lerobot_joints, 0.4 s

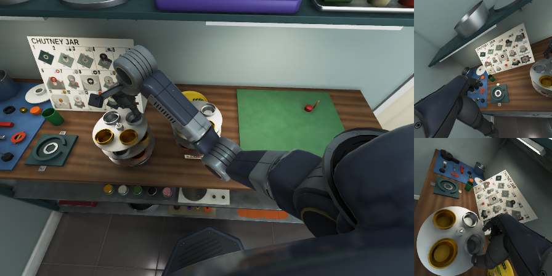R joints -18 48 -14 81 10 -90 5, 561 54 202, 0 0 -100, 87 49 0, 41, tips 15 9 125, 15 85 126, 6 44 73, -10 41 64, -22 40 57. L joints 69 88 -48 95 76 -97 19, 485 368 393, 0 0 -100, -100 0 0, 96, tips 15 12 123, 21 -106 124, 4 -106 125, -13 -107 122, -28 -104 102. Torso joints 648. Base. Head -22 57. Camera 99 -25 656, 50 -21 -84, -38 -92 0
{"right_j1.pos": -17.5, "right_j2.pos": 48.0, "right_j3.pos": -14.0, "right_j4.pos": 80.6, "right_j5.pos": 9.7, "right_j6.pos": -89.8, "right_j7.pos": 4.6, "right_grip.pos": 42, "right_thumb_x.pos": 14.8, "right_thumb_y.pos": 8.5, "right_thumb_z.pos": 124.5, "right_index_x.pos": 14.6, "right_index_y.pos": 84.7, "right_index_z.pos": 125.5, "right_middle_x.pos": 6.2, "right_middle_y.pos": 43.6, "right_middle_z.pos": 73.3, "right_ring_x.pos": -9.9, "right_ring_y.pos": 41.0, "right_ring_z.pos": 63.8, "right_little_x.pos": -21.9, "right_little_y.pos": 39.7, "right_little_z.pos": 57.5, "left_j1.pos": 68.8, "left_j2.pos": 87.6, "left_j3.pos": -48.2, "left_j4.pos": 94.6, "left_j5.pos": 75.9, "left_j6.pos": -97.4, "left_j7.pos": 18.7, "left_grip.pos": 100, "left_thumb_x.pos": 15.1, "left_thumb_y.pos": 12.0, "left_thumb_z.pos": 123.1, "left_index_x.pos": 21.1, "left_index_y.pos": -105.7, "left_index_z.pos": 124.2, "left_middle_x.pos": 4.0, "left_middle_y.pos": -106.2, "left_middle_z.pos": 125.3, "left_ring_x.pos": -12.5, "left_ring_y.pos": -106.9, "left_ring_z.pos": 121.5, "left_little_x.pos": -28.1, "left_little_y.pos": -104.4, "left_little_z.pos": 102.2, "t1.pos": 647.9, "forward.pos": 0.0, "left.pos": 0.0, "turn_left.pos": 0.0, "pan.pos": -22.5, "tilt.pos": 57.1}

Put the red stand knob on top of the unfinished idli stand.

{"right_j1.pos": -17.8, "right_j2.pos": 52.1, "right_j3.pos": -13.5, "right_j4.pos": 80.7, "right_j5.pos": 10.3, "right_j6.pos": -93.9, "right_j7.pos": 4.8, "right_grip.pos": 42, "right_thumb_x.pos": 14.7, "right_thumb_y.pos": 8.2, "right_thumb_z.pos": 124.5, "right_index_x.pos": 14.7, "right_index_y.pos": 84.9, "right_index_z.pos": 125.5, "right_middle_x.pos": 6.2, "right_middle_y.pos": 43.9, "right_middle_z.pos": 74.1, "right_ring_x.pos": -9.8, "right_ring_y.pos": 40.0, "right_ring_z.pos": 65.9, "right_little_x.pos": -20.7, "right_little_y.pos": 39.5, "right_little_z.pos": 59.3, "left_j1.pos": 68.7, "left_j2.pos": 87.6, "left_j3.pos": -48.1, "left_j4.pos": 94.6, "left_j5.pos": 75.9, "left_j6.pos": -97.4, "left_j7.pos": 18.7, "left_grip.pos": 100, "left_thumb_x.pos": 15.1, "left_thumb_y.pos": 12.0, "left_thumb_z.pos": 123.1, "left_index_x.pos": 21.1, "left_index_y.pos": -105.7, "left_index_z.pos": 124.2, "left_middle_x.pos": 4.0, "left_middle_y.pos": -106.2, "left_middle_z.pos": 125.3, "left_ring_x.pos": -12.5, "left_ring_y.pos": -106.9, "left_ring_z.pos": 121.5, "left_little_x.pos": -28.1, "left_little_y.pos": -104.4, "left_little_z.pos": 102.2, "t1.pos": 647.9, "forward.pos": 0.0, "left.pos": 0.1, "turn_left.pos": 0.0, "pan.pos": -22.4, "tilt.pos": 57.0}
